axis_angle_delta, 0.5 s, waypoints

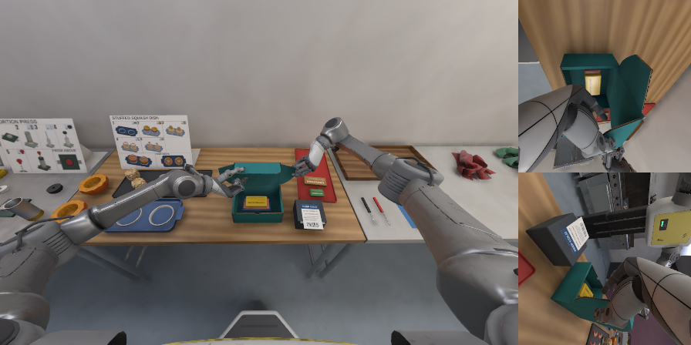R 667 -156 1088, 14 70 -70, -98 20 0, 17, tips 15 27 134, 17 74 135, 7 47 80, -11 43 71. L 608 62 1122, 59 -80 10, 8 18 98, 21, tips 14 -24 134, 17 -74 135, 7 -46 79, -11 -43 71. Base. Head 0 46. Camera 137 0 1624, 69 0 -72, 0 -100 0

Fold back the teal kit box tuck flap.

right position: 0.0 0.0 0.0; rotation: 0.99 -0.16 0.01 0.5; thumb: 0.0 0.0 0.0; index: -0.1 0.1 0.0; middle: 0.0 0.0 -0.1; ring: 0.0 0.0 0.0
left position: 0.1 0.0 0.0; rotation: -0.04 0.97 0.26 0.4; gripper: 1.4; thumb: 0.1 -0.7 0.0; index: 0.0 0.0 0.0; middle: 0.0 0.0 -0.1; ring: 0.0 0.0 0.0
base: 0.0 0.0 0.0
head: -0.1 0.0
